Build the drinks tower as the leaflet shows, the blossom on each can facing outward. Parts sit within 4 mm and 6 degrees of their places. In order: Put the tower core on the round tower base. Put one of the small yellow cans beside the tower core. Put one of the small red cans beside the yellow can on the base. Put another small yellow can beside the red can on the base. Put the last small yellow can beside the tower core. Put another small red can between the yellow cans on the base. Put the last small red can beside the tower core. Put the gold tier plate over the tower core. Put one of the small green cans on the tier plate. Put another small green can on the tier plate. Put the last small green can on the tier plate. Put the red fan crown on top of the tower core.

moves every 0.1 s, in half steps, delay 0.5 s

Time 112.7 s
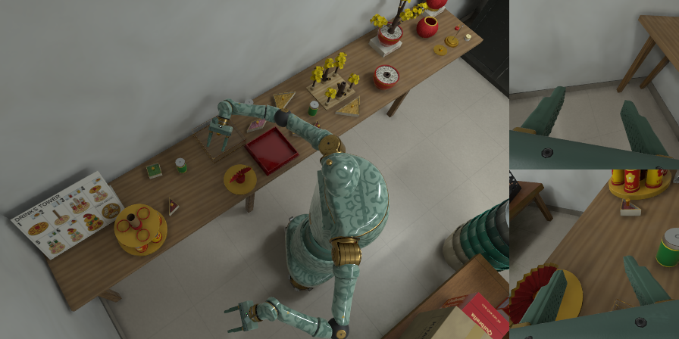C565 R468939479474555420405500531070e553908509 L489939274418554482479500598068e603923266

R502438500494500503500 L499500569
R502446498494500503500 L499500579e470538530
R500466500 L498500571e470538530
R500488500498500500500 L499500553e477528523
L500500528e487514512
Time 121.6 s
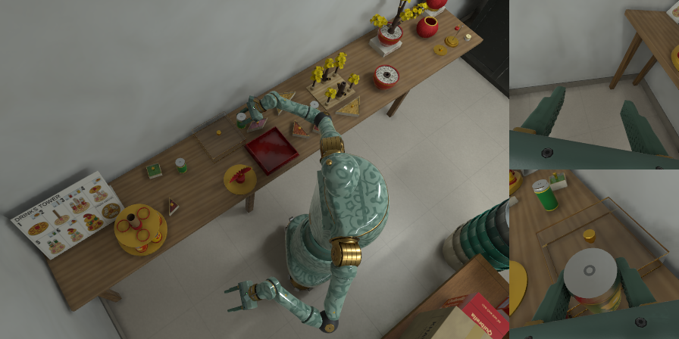C565 R496949526422558476470499595052e608929519 L488939295418554483480500598068e595933273

R485494421500486500500
R490500443498490500500
R496500470
R501498490500498500500
hold
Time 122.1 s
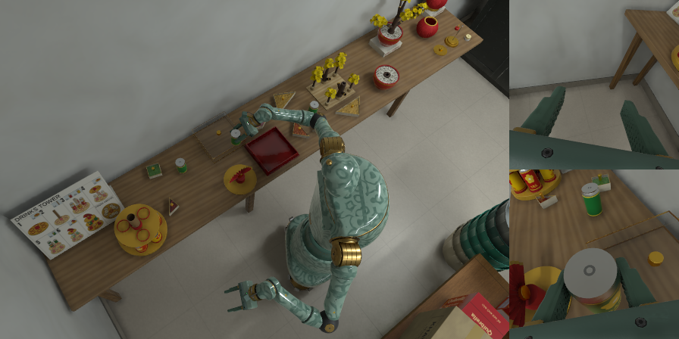C565 R490944497427558464456500590052e601930518 L488939295418554483480500598068e595933273

hold
hold
hold
B501501500
B502502498
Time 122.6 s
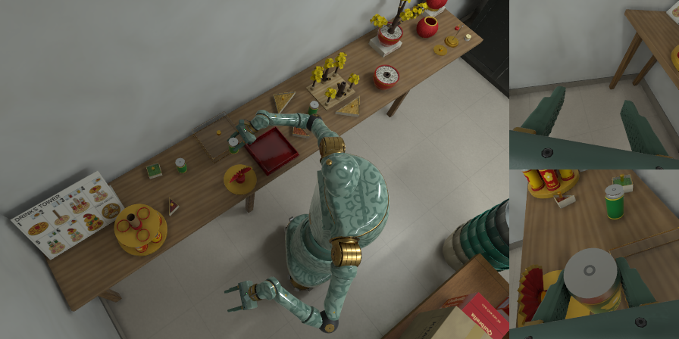C565 R488944486429558460450500587052e596931517 L488939295418554483480500598068e595933273

B504505496
B507508495
B510511493
B512514491
B514516490
B516518488
R500498500 B519521486
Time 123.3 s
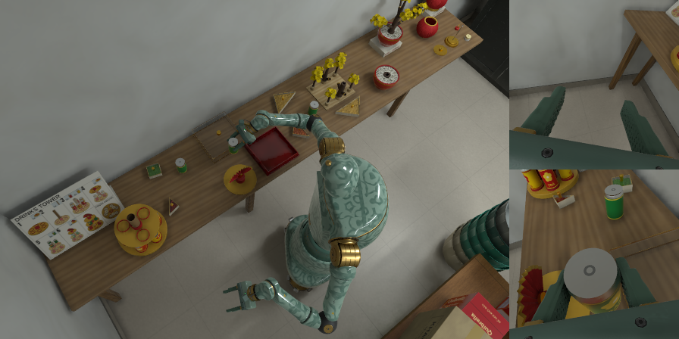C565 R487944486429558460451500587052e596931516 L486939294418554483480500598068e593933272

B521524485
B523525484
B524527482
B526529481
B528530480
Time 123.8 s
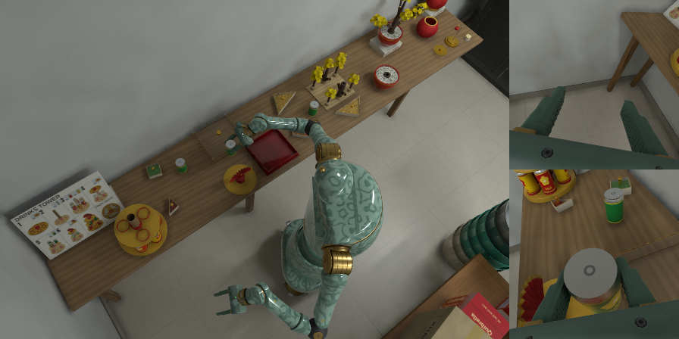C565 R484944483428558463454500589052e594931509 L477939291417554486484500599068e582933266

B529531479
B530533478
B530534478
B531535477
B533536476
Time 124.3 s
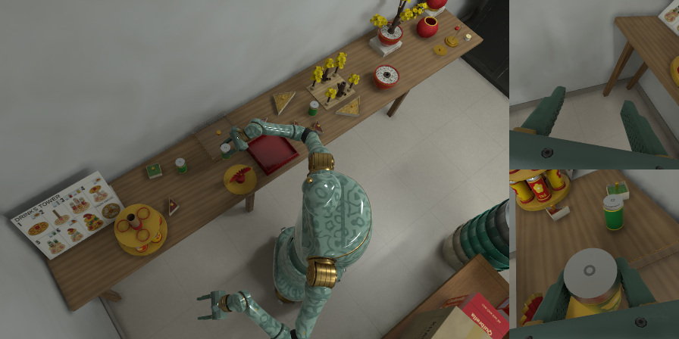C565 R477944477425558468460500592052e588931496 L456939286416554492491500600068e562933254

B533536476
B533536476
B533536476
B533536477
B532536477
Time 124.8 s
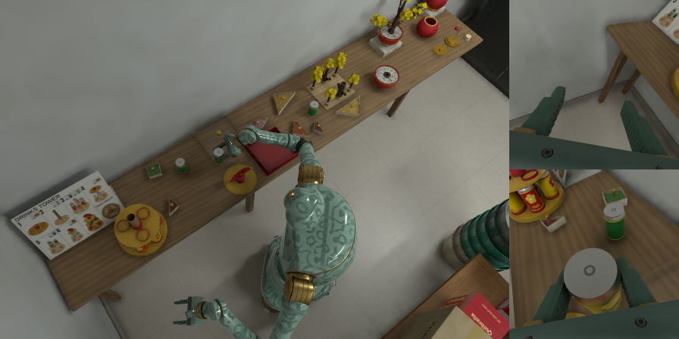C565 R468944471423558474468500595052e581931481 L431939283416554499499500600068e534933242

B531535477
B531534477
B530533478
B529532479
B528530480
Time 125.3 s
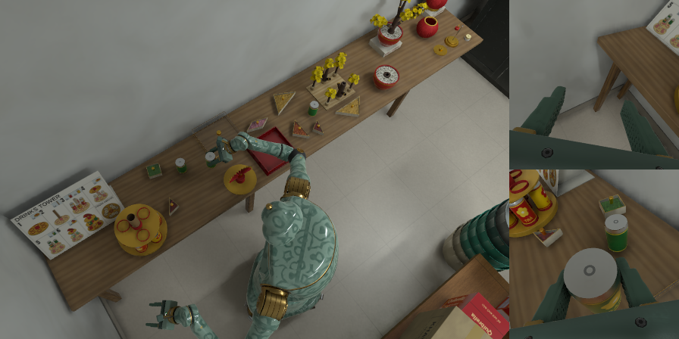C565 R458944466421558481476500597052e571931465 L407939281416554506507500600068e503933231

R502498500 B527529481
B525527482
B523525483
B521523484
B518521486
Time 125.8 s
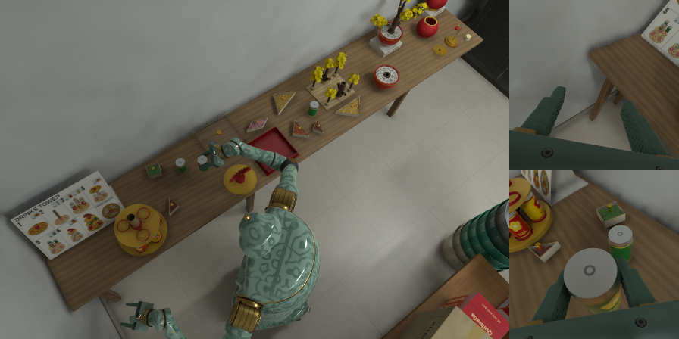C565 R448944461419558488485500599052e561931451 L379939282417554514516500599068e473933224

B516519488
B514517490
B512514491
B510511493
B508508495
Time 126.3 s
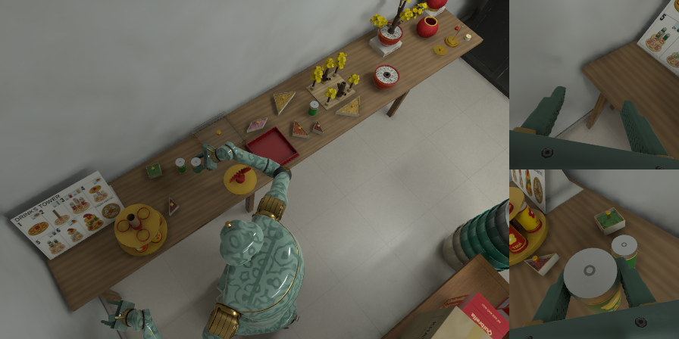C565 R440944458419558493492500600052e552931441 L360939284418554519523500597068e449933220

B505505496
hold
hold
hold
hold
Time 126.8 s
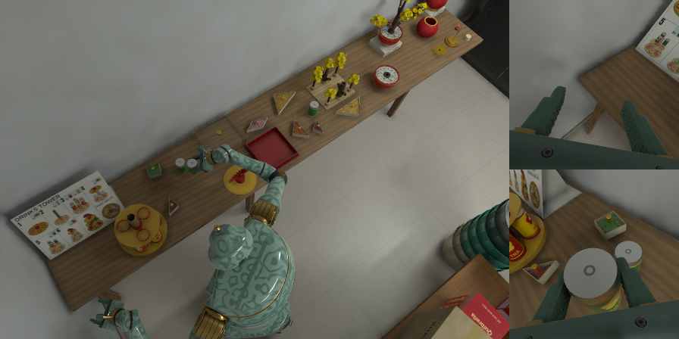C565 R436944457419558496495500600052e547931435 L350939285419554522526500597068e436933218

hold
R487488482500498500500
R470478460500494500500
R449476438500488500500
R437480426500486502500
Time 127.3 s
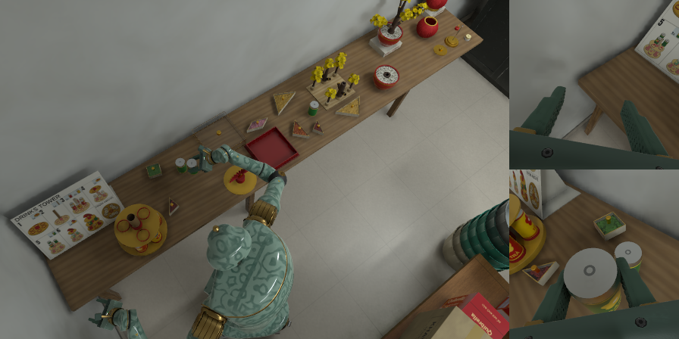C565 R435944457419558496495500600052e546931434 L349939286419554522527500596068e434933218

R432484418500484502500e432514501
R430486415498482500500e423518497
R427486413498482500500
R429486413500484502500
R429486413500484502500
